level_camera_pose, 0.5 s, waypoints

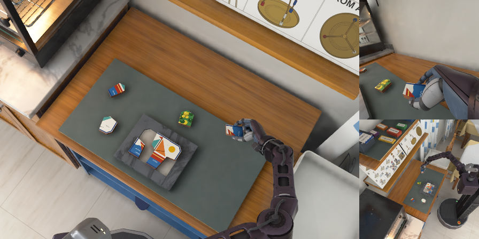R 221 1318 484, -73 67 16, 21 0 98, 19, tips 13 17 104, 13 60 105, 5 38 53, -8 35 48, -18 34 43. Base. Camera 1402, 2 93 37, 100 -3 0
R555829371427567516521500598019t500500500i500500500m500500500r500500500l500500500 B500500500

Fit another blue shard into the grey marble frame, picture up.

R555829371427567516521500598003t501514497i501485496m500500499r499501499l500501500 B503576467
